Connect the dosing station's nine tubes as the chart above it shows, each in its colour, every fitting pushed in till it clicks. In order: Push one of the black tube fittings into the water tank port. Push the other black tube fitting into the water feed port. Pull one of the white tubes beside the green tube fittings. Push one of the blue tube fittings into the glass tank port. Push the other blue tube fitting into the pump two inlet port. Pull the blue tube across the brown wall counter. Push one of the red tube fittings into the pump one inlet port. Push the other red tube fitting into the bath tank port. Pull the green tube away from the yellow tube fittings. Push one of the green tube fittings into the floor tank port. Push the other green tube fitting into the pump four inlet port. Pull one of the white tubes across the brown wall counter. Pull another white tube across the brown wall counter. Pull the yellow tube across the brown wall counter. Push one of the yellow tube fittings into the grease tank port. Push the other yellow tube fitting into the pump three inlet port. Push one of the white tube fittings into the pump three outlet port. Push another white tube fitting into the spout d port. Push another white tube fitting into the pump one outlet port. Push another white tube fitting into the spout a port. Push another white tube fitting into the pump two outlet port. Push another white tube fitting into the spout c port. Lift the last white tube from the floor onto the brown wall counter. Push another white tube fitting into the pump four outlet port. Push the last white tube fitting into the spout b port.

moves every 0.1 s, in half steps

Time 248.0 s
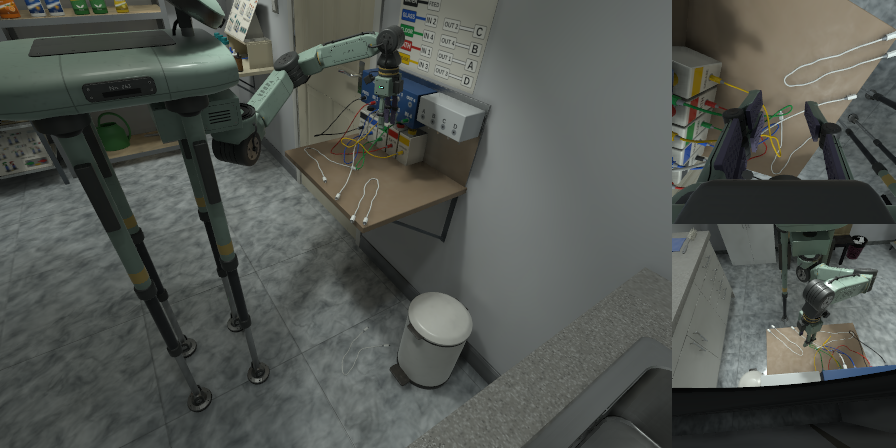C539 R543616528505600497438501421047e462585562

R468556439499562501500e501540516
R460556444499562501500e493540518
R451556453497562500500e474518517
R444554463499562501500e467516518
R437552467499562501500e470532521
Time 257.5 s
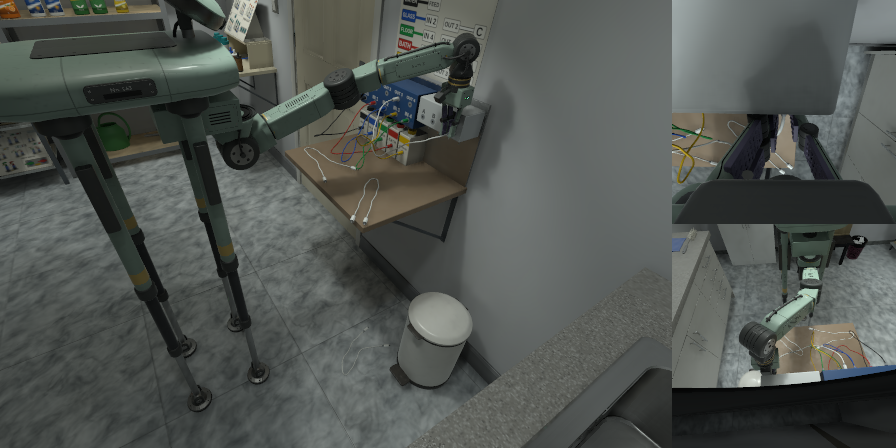C539 R594615514506600504553501415014e505585516

hold
hold
hold
hold
hold
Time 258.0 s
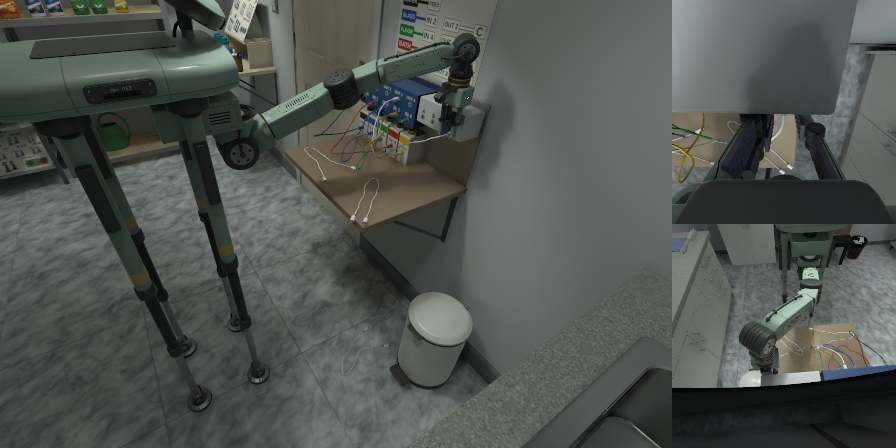C539 R594615514506600504553501415023e505585516

R494482497
R486462491500500500516e492476491
R466454488500504500500e473466521
R444460488500510500500
R420472489499520501500
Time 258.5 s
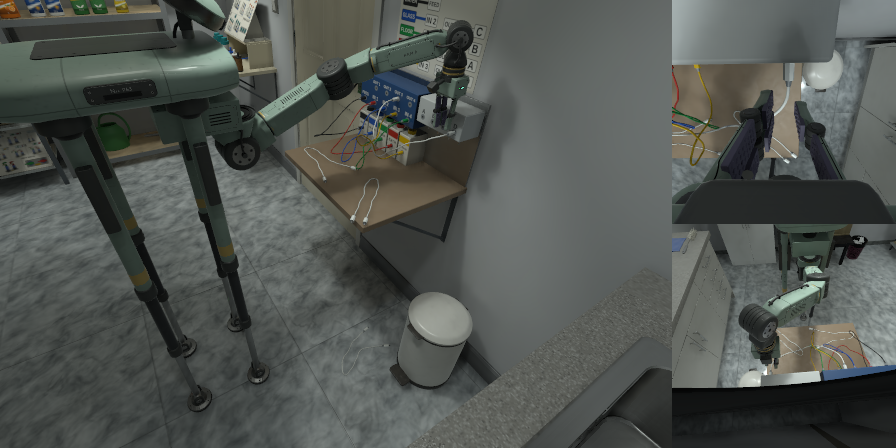C539 R585606511506600504549501413023e500579521

R398480487499528501500
R390496487499532501500e415482597
R386508486499532501500e414490589
R388524486499532501500e421502580
R394536486497532503500e428514570
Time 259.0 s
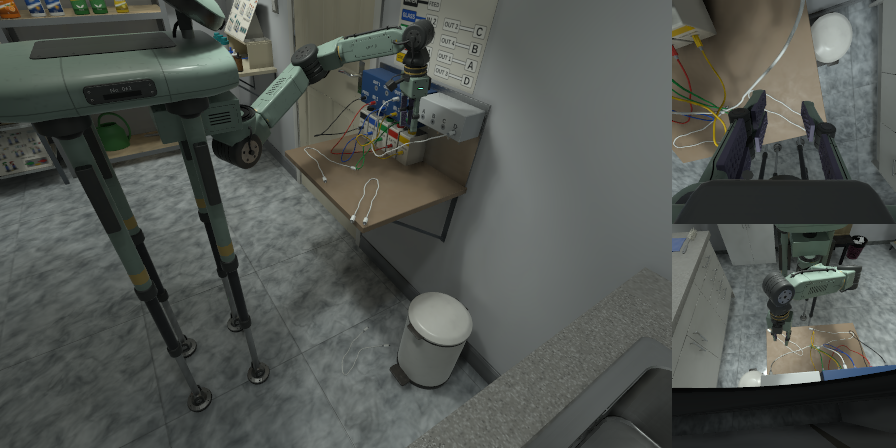C539 R557608508508600503523501403039e479576545

R394544486499534504500
R397546489499534504500
R398548493497534503500
R398552499499532501500e431538553
R404552516499532501500e427542551
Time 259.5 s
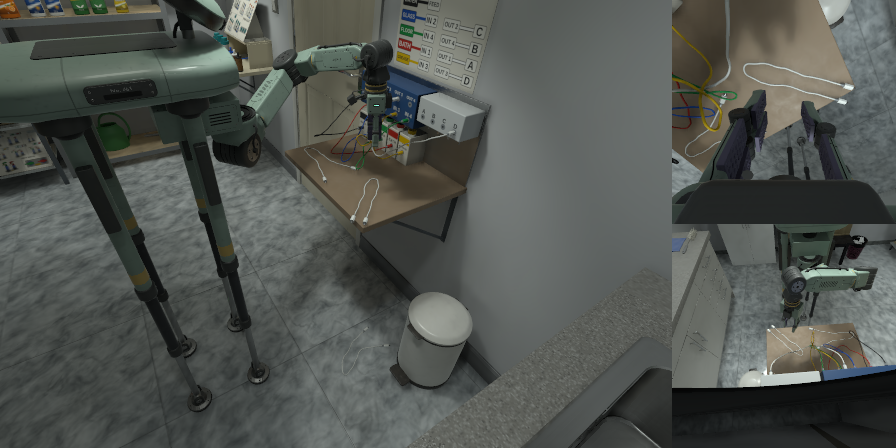C539 R530621507508600501494501400039e461583561

R413552537500532503500e423552550
R429552561500532503500e419558546
R440552578499534501500e402542537
R448550590499534501500e402540528
R451548593500532503500e399530520
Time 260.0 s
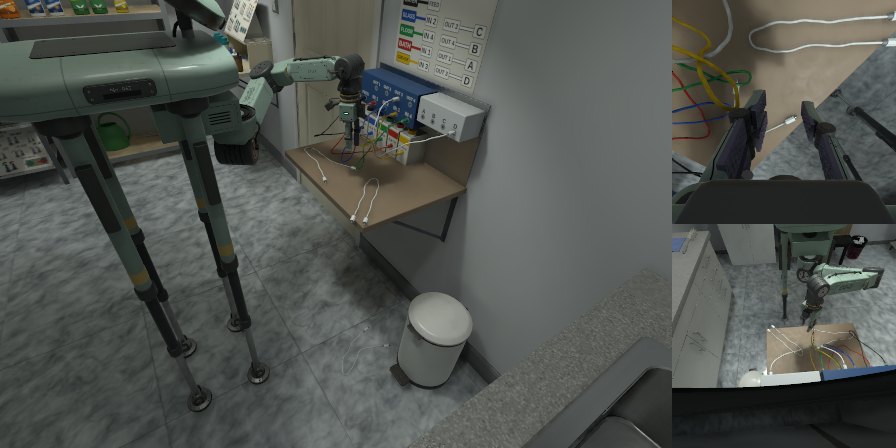C539 R514634525507600498465501406039e438595572

R456546587500530503500e409524510
R461542583500530500500e422530506
R467534566500524500500
R475524546501516501500
R487512524501508501500
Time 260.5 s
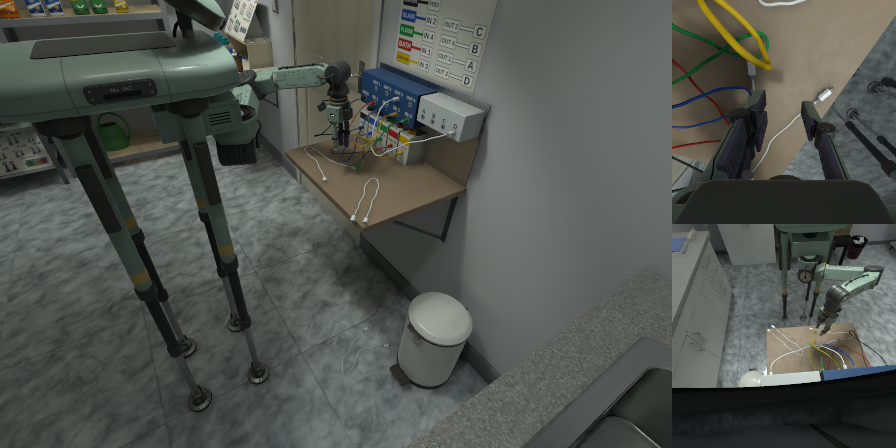C539 R505643542506600496447500415039e420604574

hold
hold
hold
hold
hold
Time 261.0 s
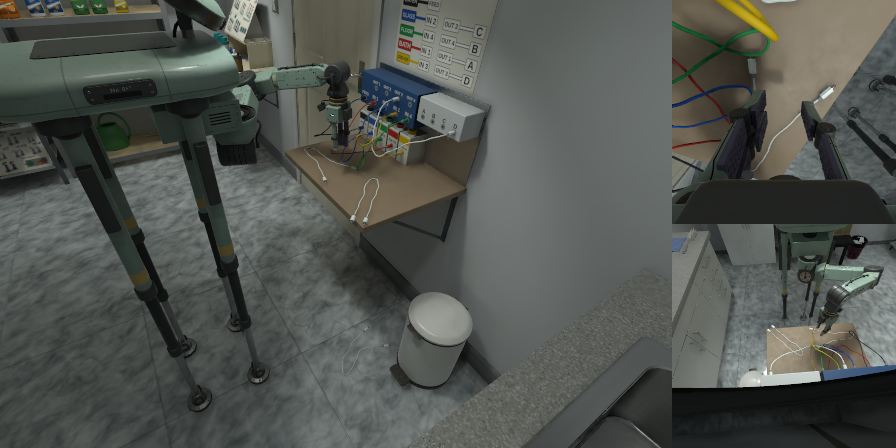C539 R505643543506600497446500416039e420605575

R506520500501500499484
R513544502503500494500
R520570500504500490500e496536504
R524584502503500489500e496544504
R527574507503500492500e501538504
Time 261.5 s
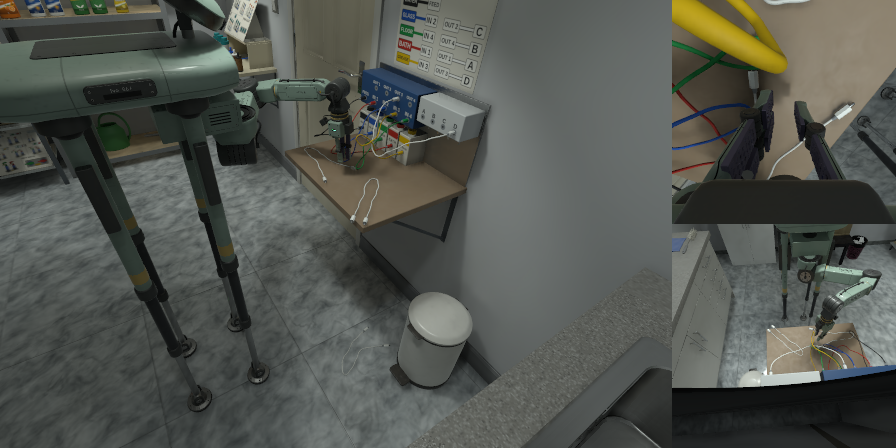C539 R510658543512599499446505416023e420611575

R530558516503500494500
R531536526501500496500
R532522533
R527512530
R519510526
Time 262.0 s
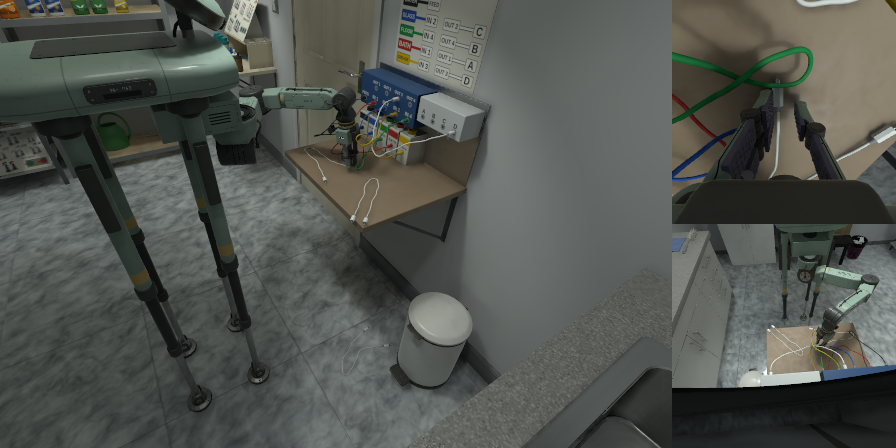C539 R517665550514599499447507416023e423617576

R510504516
hold
hold
R500500500
R500502500
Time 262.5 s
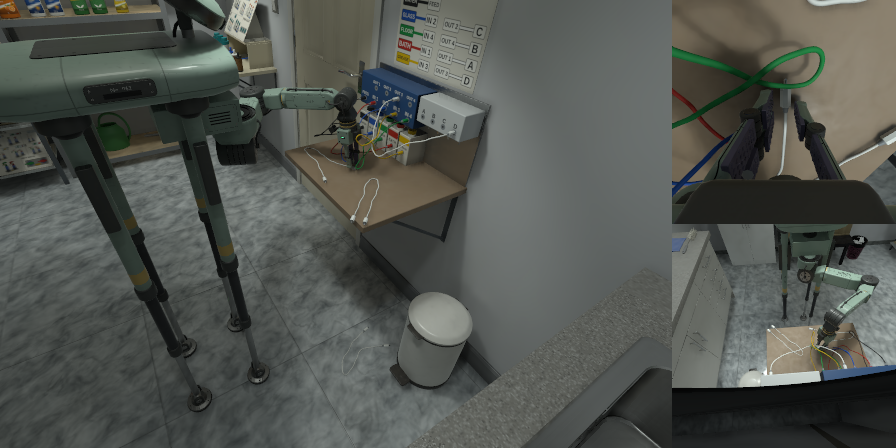C539 R518666551514599500447507416023e424617576

R497508500
R496514501
R497518503
R499518501
hold
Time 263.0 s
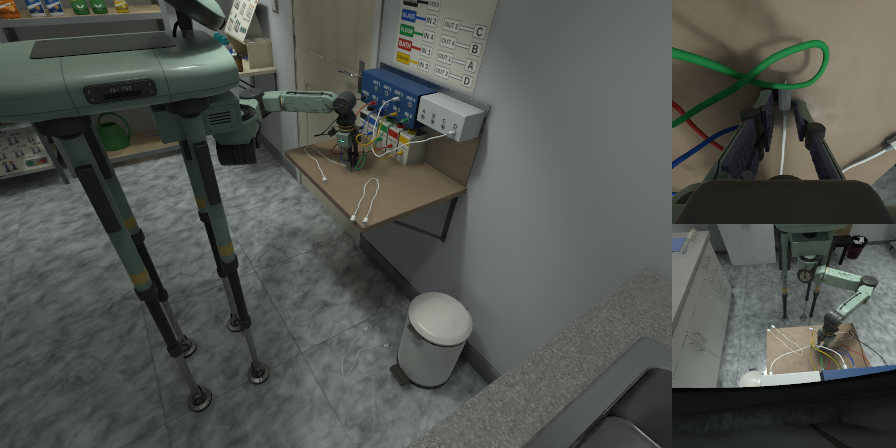C539 R518669551514599500447507416023e423620576

R500504500
hold
hold
R500504500500498500477
hold
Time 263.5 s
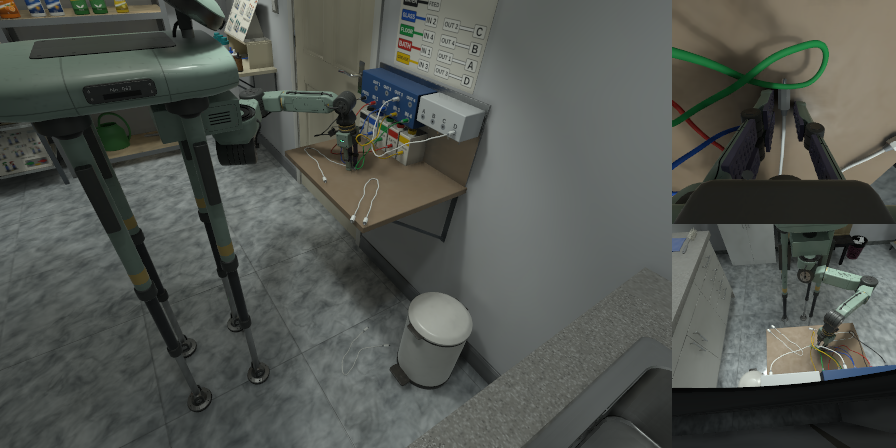C539 R517669551514599500447507415019e423620576

hold
hold
hold
hold
hold
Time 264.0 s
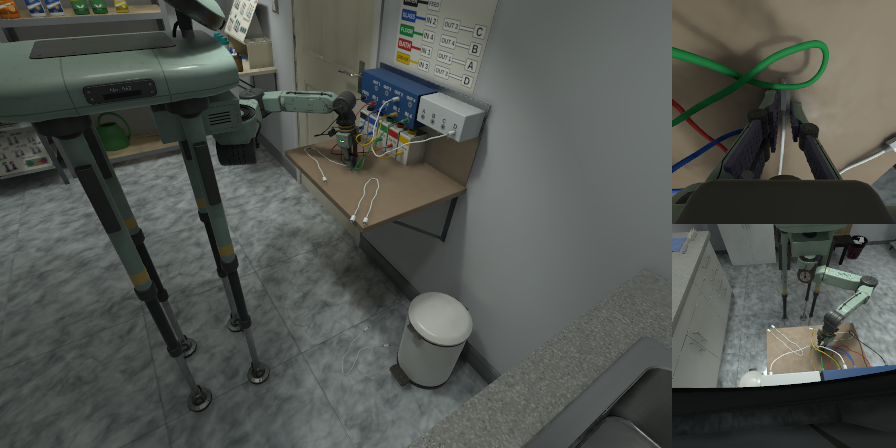C539 R517669551514599500447507415013e423620576

hold
R492488489
R480472477e487476498
R465446467
R455426471500496500500
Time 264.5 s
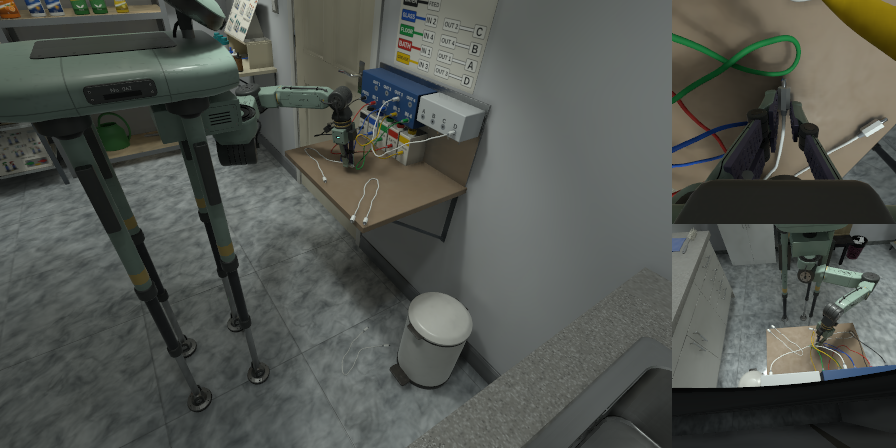C539 R512662546514599500448508415012e420616576

R453412495499480501500
R456406521497466503500e463444488
R459404538496458504500e462444487
R461402543497456503500e465442484
R472404552496456501500e475444483
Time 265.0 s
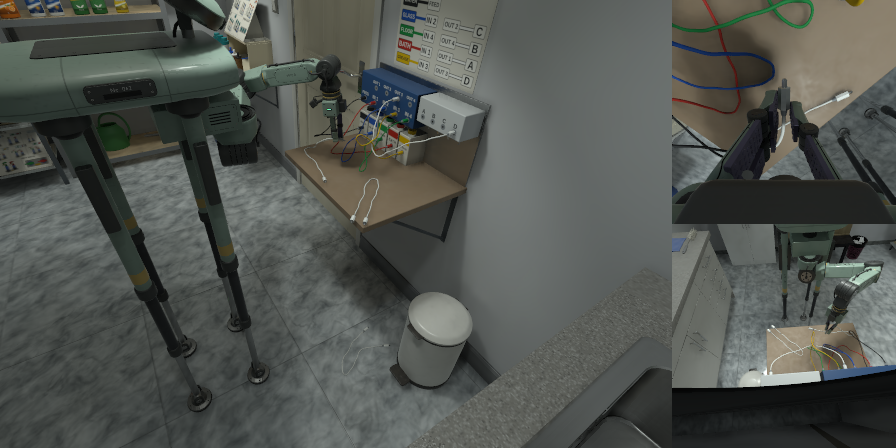C539 R502637553513599503477506403012e410603573

R485406559499456501500
R505414568499456501500
R523422575499456501500
R540434578497456500500e545450492
R551444581497456500500e557452492
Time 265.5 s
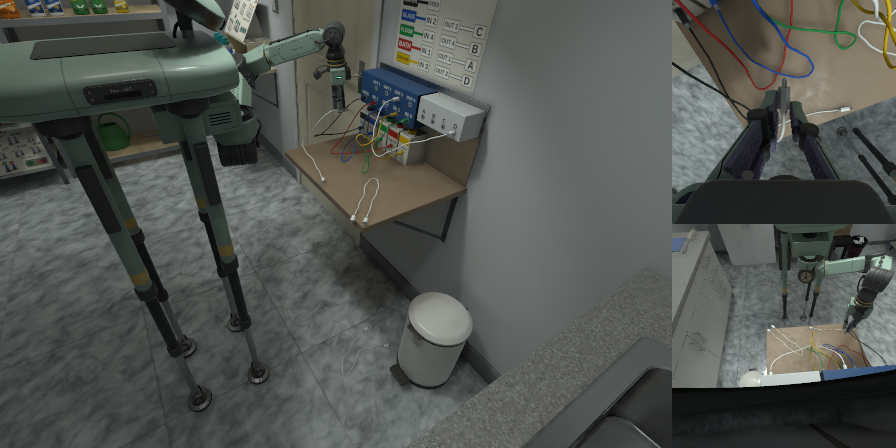C539 R506617572510599504516502401012e414590570

R558448583499456499500e568458492
R558452583501458499500e572464491
R561456583501458499500e581468488
R564462583501460499500e589476486
R567486580501474499500e592492488
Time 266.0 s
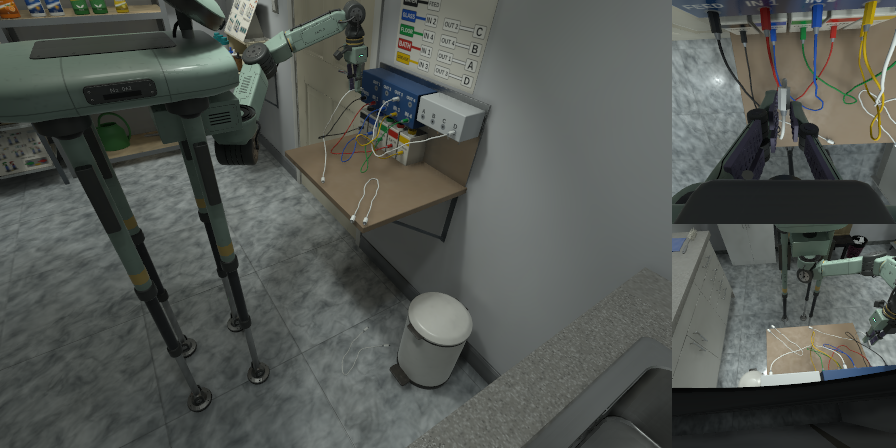C539 R520606591509599505548500412012e435581567

R566512573501488499500e586506491
R553526557
R539526540
R520516520
hold
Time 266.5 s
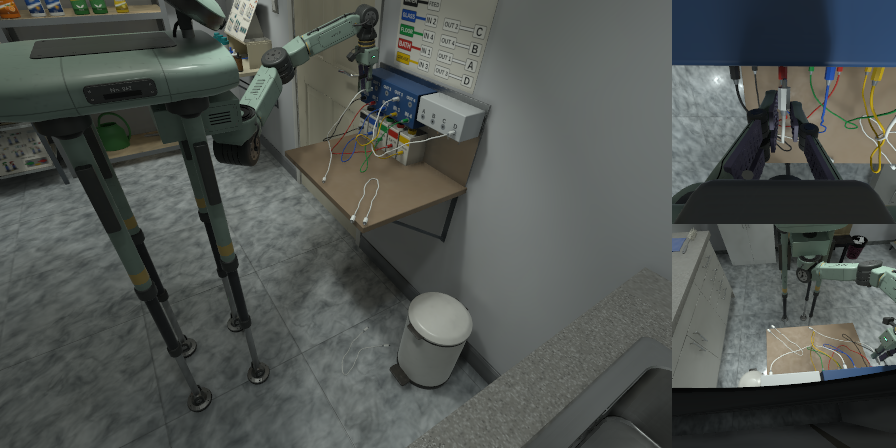C539 R532609603509599506553500415012e450583565

hold
hold
R506502506500502500500
R511504511
R514504511
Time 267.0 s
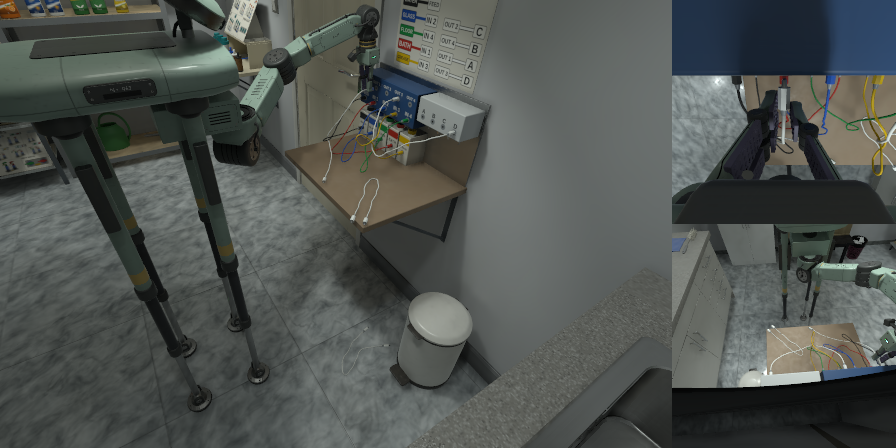C539 R533610605509599506552500415012e452583565

R514502509
R514500509
R514500509
R517500509
R518500510
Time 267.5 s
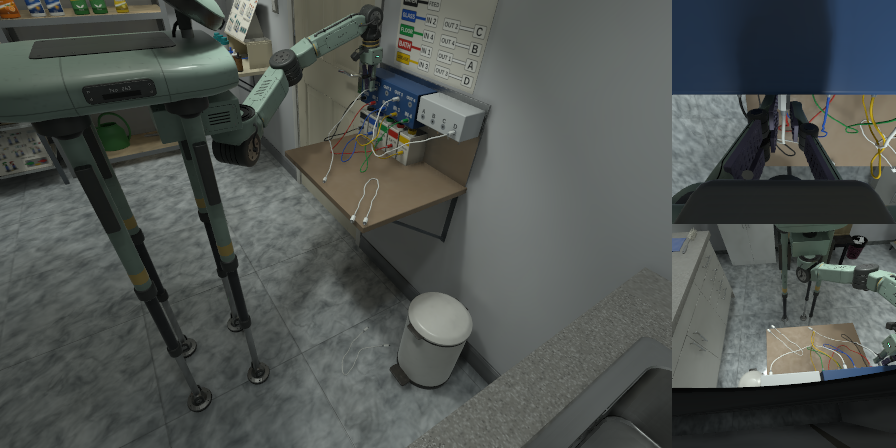C539 R536610606508600505552500415012e458584563

R517502509
hold
hold
hold
R504502501
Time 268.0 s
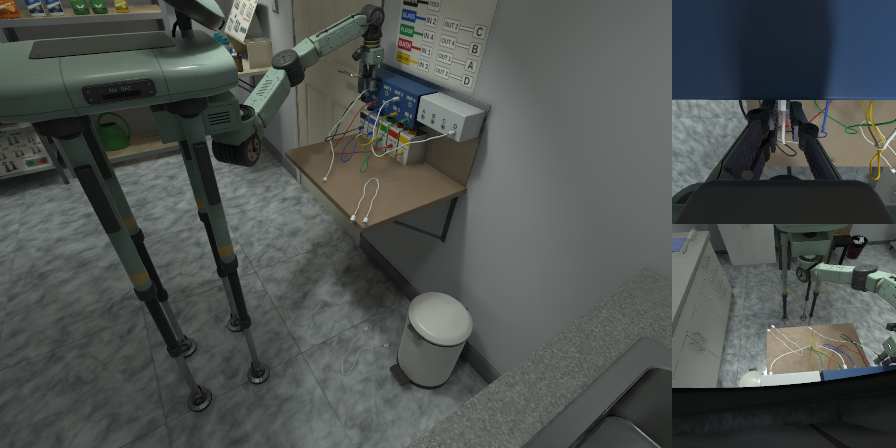C539 R537610607508600505552500415012e460584562

R499502499
hold
hold
hold
R500500497500502500514
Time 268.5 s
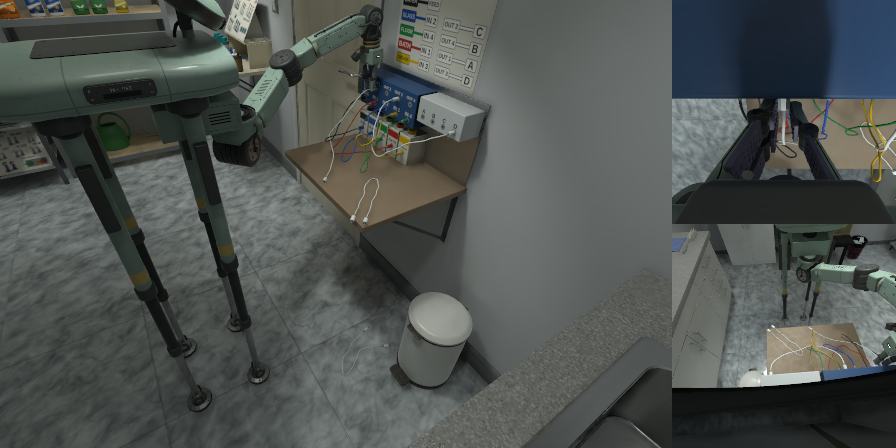C539 R536610607509599506552500415013e458584563

R501500499500502500511
R501500501
hold
hold
hold
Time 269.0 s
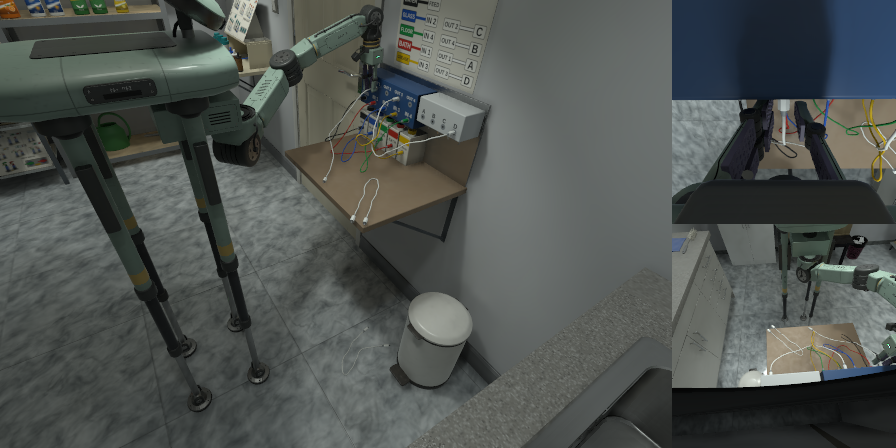C539 R537610607509599506551500414024e458584563

R493482496
R487466490500500500524
R481460474500506500500e479474495
R476468459500516500500
R472482443500534500500
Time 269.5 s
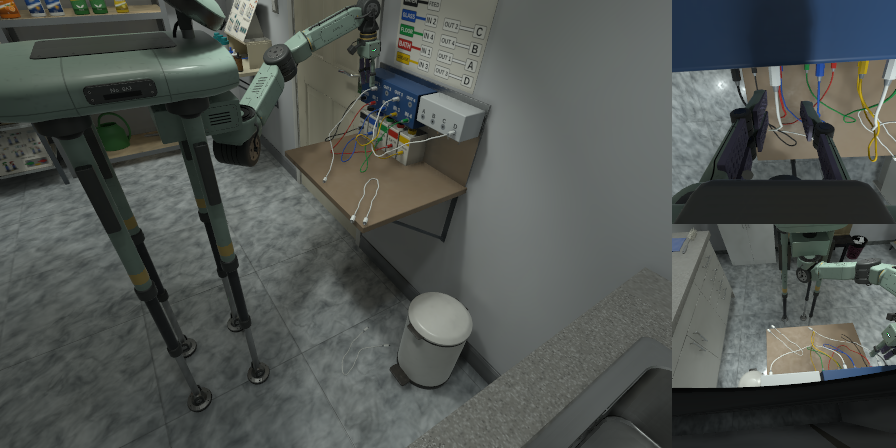C539 R532602600510599506545501410041e453580563

R471494430499552501500
R471504425497560503500
R471508422497560503500e452508514
R471514422499562501500e453510512
R470522423499562501500e460518514
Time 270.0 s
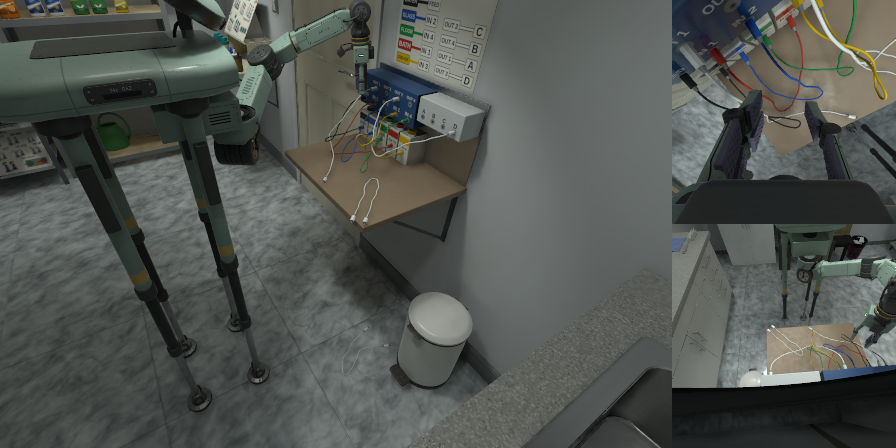C539 R525604581510599501493502400048e439582567

R473532429497560503500e469530517
R475540432497562503500e474534517
R477546436499562501500e476534515
R477552439499562501500e469518508
R472554440500562503500e467516507
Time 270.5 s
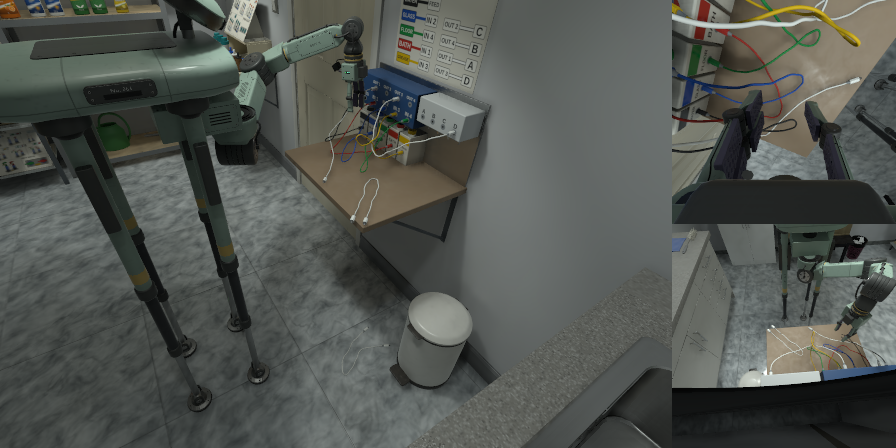C539 R518616564507600496442501419048e431588570

R470554443500560503500e474524508
R470554446499560501500e469516505
R467554449499560501500e470514504
R464552449499560501500e473524507
R462554450499560501500e472514502
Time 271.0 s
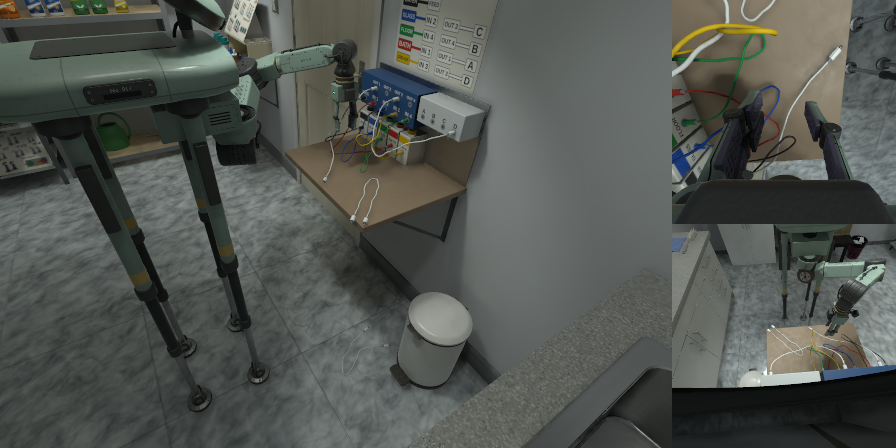C539 R509630550503600494408501461048e423593572

R461554451500560503500e472514502
R458554451501560501500e477528505
R458554451500560500500e481546510
R461554454499556501500e484546510
R462558453499546501500e490542507
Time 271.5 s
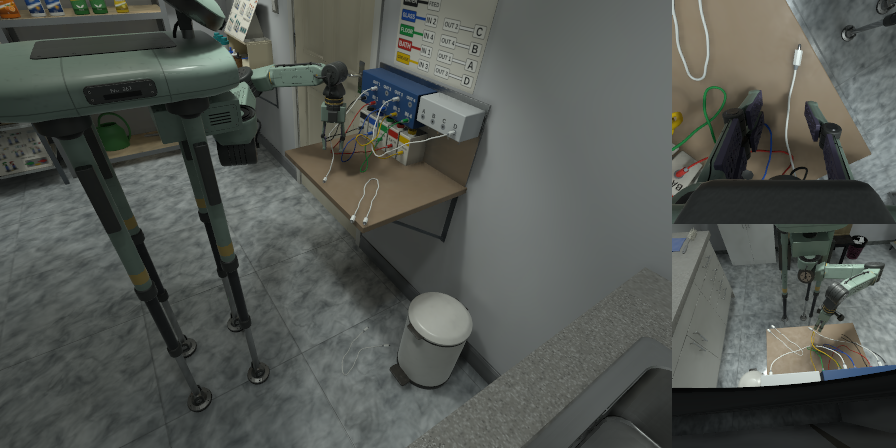C539 R498644537499600494401500512048e417601574

R467562454500532500500e489540506
R476554467500516500500e490532504
R486542480e494524503
R494524489e499512501
Re500502500
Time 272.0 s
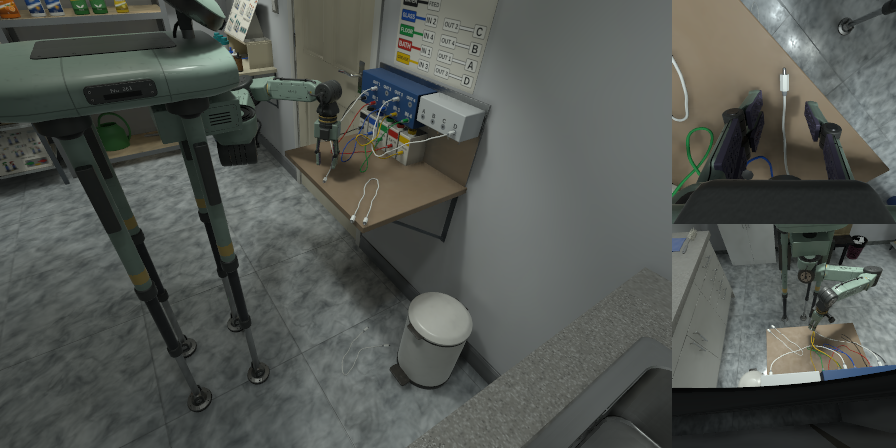C539 R494655531498600494403500523048e415609575

hold
hold
R500512500500498500476
R499526499499498501500
R497534497
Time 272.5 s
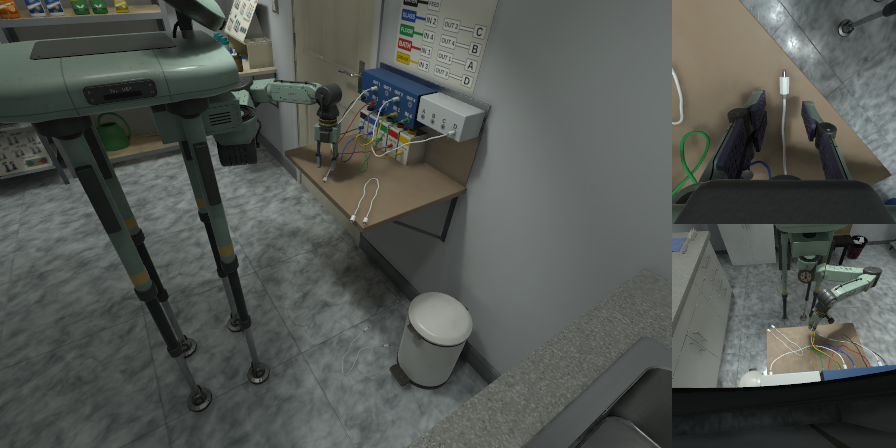C539 R494658531498600493402499522037e415610575

R499536499497500500500
R499538499
R500540497e497514500
R499536496e496514501
R499530499e497510500
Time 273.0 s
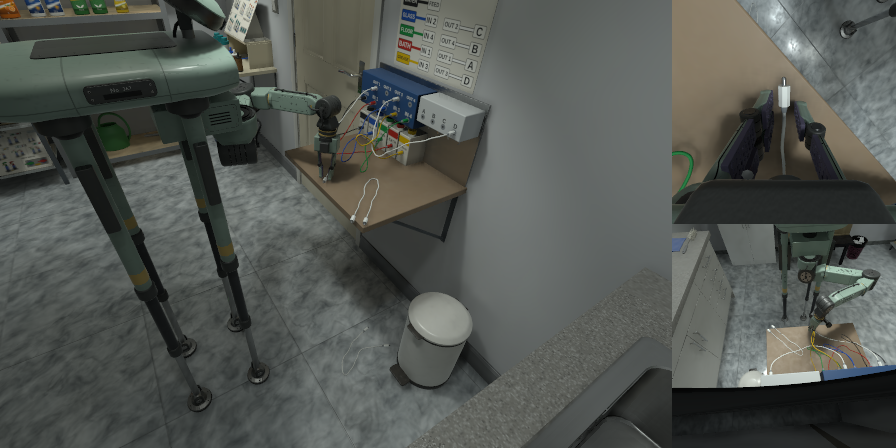C539 R493668530498600492402500522024e414615575

R499518499e497506500
Re500506500
hold
hold
R500502500500500500476
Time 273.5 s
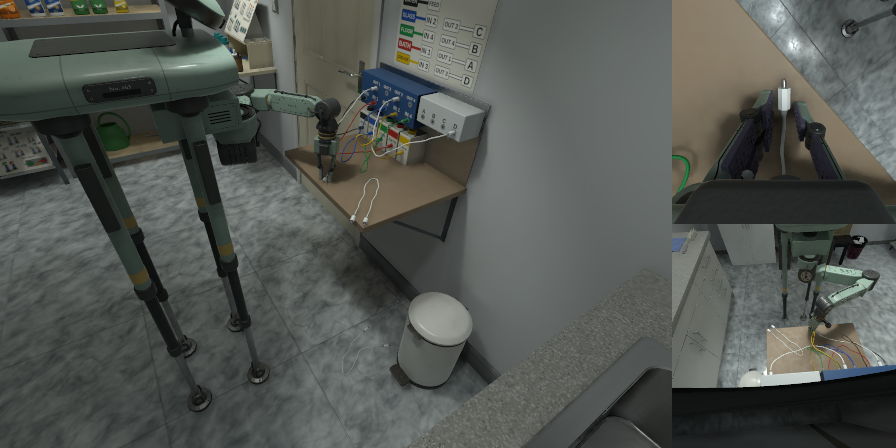C539 R493669530498600493402500522024e414616575

hold
hold
hold
hold
hold
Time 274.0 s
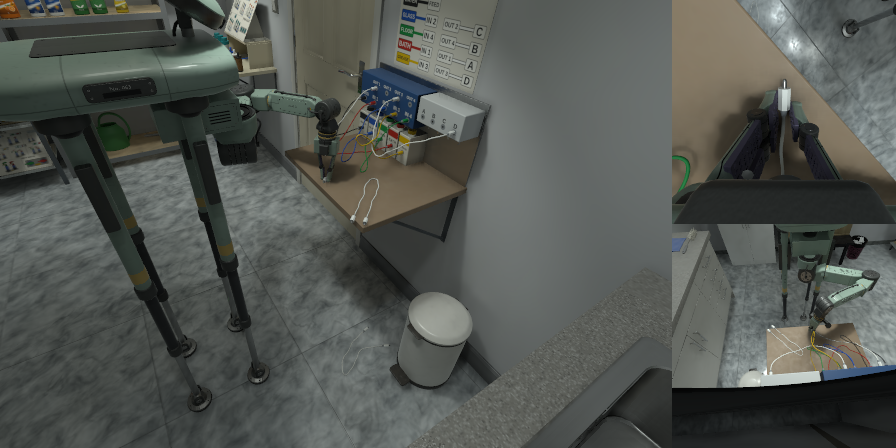C539 R493669530499600493402500522013e414616575

hold
hold
hold
R496486490
R495466477
